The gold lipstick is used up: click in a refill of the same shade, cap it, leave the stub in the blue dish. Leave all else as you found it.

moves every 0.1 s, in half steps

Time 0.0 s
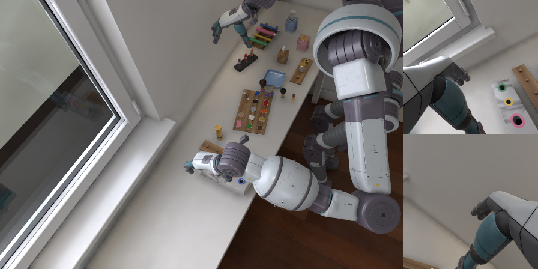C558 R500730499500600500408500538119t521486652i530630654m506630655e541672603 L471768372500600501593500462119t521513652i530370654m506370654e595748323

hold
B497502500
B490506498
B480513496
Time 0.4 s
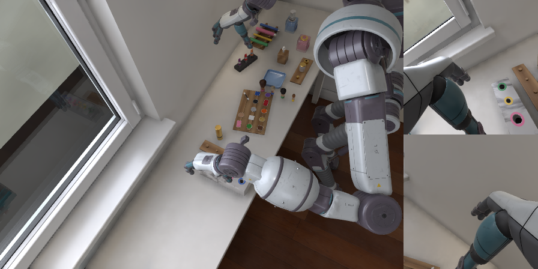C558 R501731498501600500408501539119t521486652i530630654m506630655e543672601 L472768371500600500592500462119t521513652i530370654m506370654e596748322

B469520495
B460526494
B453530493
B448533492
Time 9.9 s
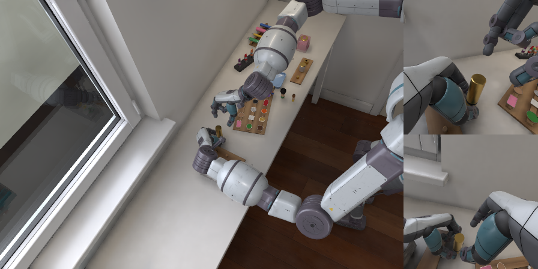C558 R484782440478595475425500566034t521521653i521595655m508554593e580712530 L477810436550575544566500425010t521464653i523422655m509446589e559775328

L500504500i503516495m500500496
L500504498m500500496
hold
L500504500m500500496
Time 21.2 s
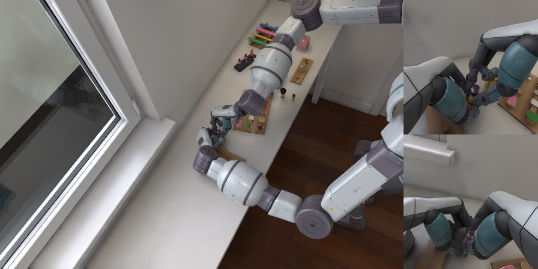C558 R478803437478595476425500566005t522537653i524572655m509554593e578723521 L477810436550575544566500425011t522464653i524422655m509444578e560775328

Rt501514496i502488495m500499496
Rt501515496i502485495m500500496
Rm500500496
Rm500500496
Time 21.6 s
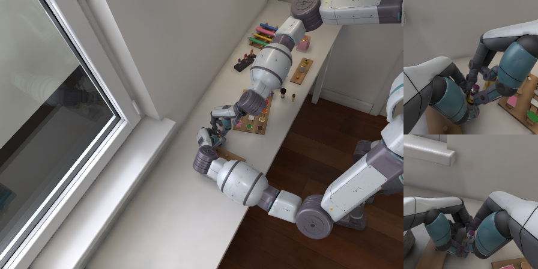C558 R478803437478595476425500566002t521540653i524571654m509554587e578723521 L477810436550575544566500425011t522464653i524422655m509444578e560775328

Rm500500496
Rm500500496
hold
Rt503527490i505474488m500500497 Lt502471490i504529489m500500502
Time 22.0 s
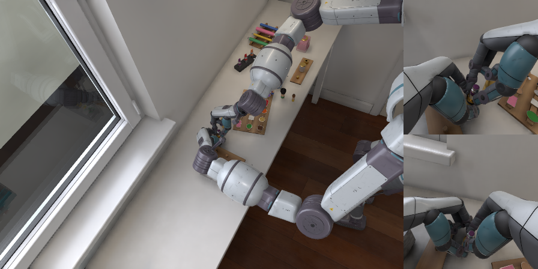C558 R478803437478595476425500566002t521540653i524571654m509554583e578723521 L477810436550575544566500425010t522464653i524422655m509444578e560775328

Rt506542480i509459477m500501497 Lt505455480i508544478
Rt507547476i510455472 Lt506450475i510548473
Rt507548475i510454471m500501498 Lt506449475i510549473
R500496500 Lt506450475m500500499
R500490500i511453471
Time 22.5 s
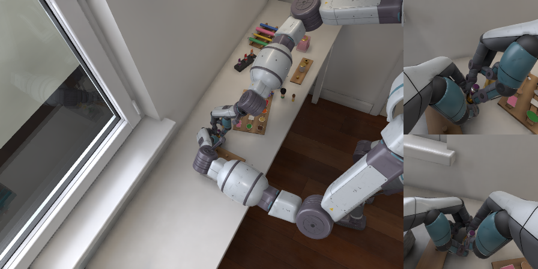C558 R478803437478595476425500566001t521542652i525571654m509556580e578723521 L478810436550575544566500425009t523462653i524422655m509444580e560775328

R500484502t508546476i510453471m500500499 Lt505453477i509548474
R500476500t508545477i510454472 Lt505455479i509546476
R502474500t508543479i510456474 Lt505457481i508544478
R502484500t508542480i509457475e495486503 Lt505459481i508543479
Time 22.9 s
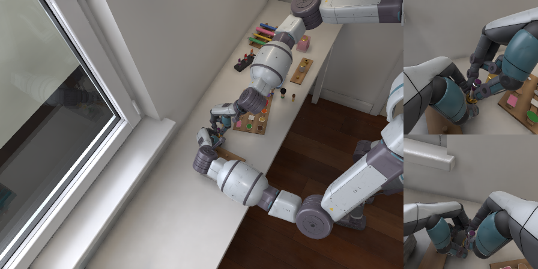C558 R478798437478594476425499566001t520542652i524571654m509556579e578722522 L478810436550575544566500425009t522462653i524422655m509445579e560775328

R500490502 Lt505460482i508541480
Rt508541481i509458476 Lt504461483i507540481
Rt507541481
Lt504461484
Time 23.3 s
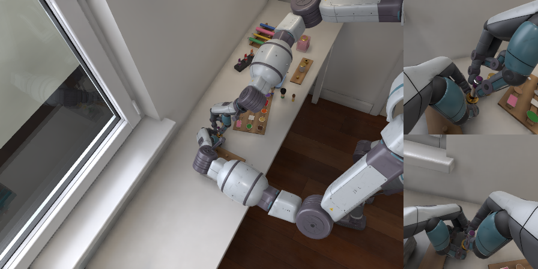C558 R478797438478595476425500566001t521541652i525571654m509556579e578720522 L477810436550575544566500425009t522462653i525422655m509445579e560775328

Li506539482
R502496500t506535485i507464482 Lt503467488i505534486
R505486505t506529489i506470486 Lt503472491i504529489
R510482512t505524492i505474489 Lt502476492i504526491
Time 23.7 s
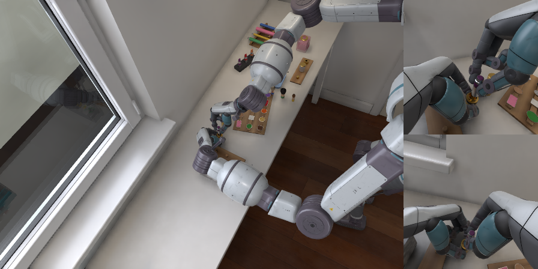C558 R479796438478594476425500566001t521541652i524571654m509556579e578720523 L477810436550575544566500425010t522463653i524422655m509445579e560775328

R513488517t504521493i504477491 Lt502477493i503524492
R513494517t504520494i504479492 Lt501479494i501522493
Rt504519494i504481493 Lt501481494i502521493
Rt504518494i503482493 Lt502481495i503520494
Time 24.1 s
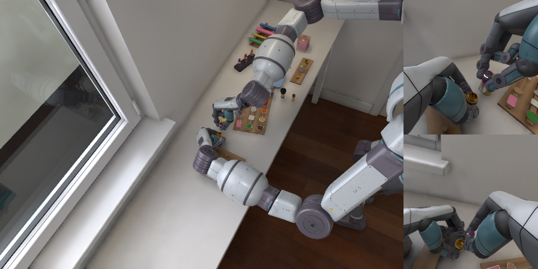C558 R481794441478594476425500566003t521540653i525570655m509556579e580719527 L478810436550575544566500425010t522463653i523422655m509445579e560775328

Rt503517495i502483494 Lt502482495i503519494
hold
Rt503516495i502484494 Lt502483495i503518494
R500498502
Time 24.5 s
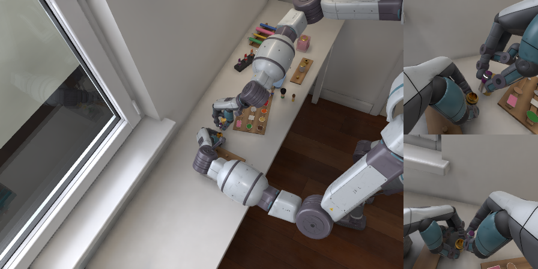C558 R481794441478595476425500566003t522540653i525571655m509556579e580719527 L478810436550575544566500425010t522464653i523422655m509445579e560775328

R503490505t503516496
R508478510e504482513
R520460522e511470529
R532446537e522464545
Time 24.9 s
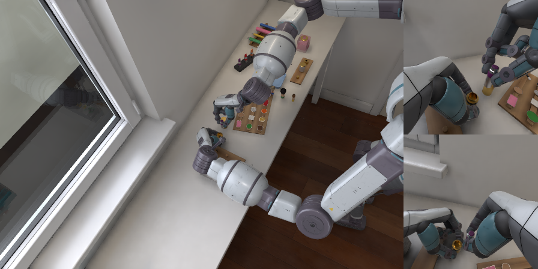C558 R483789443478595476425499566003t522539653i524570655m509556579e581715530 L477810436550575544566500425010t522464653i524422655m509445579e560775328

R547448552e537468560
R557454566e552470571
R563464573500500500500e561474575
R567474576t502516495i502485494e569476574
